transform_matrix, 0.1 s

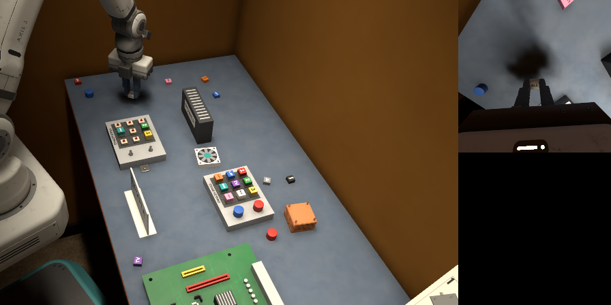R 514 170 43, -1 0 -100, 52 -85 0, 17. Camera -57 -707 880, 54 45 -71, 73 -68 12
matrix: 0.851 0.525 -0.006 0.514 0.525 -0.851 -0.004 0.170 -0.007 0.001 -1.000 0.043; gripper: 0.017

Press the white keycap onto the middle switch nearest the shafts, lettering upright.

matrix: 0.933 0.361 -0.006 0.494 0.361 -0.933 -0.003 0.137 -0.007 0.001 -1.000 0.058; gripper: 0.000
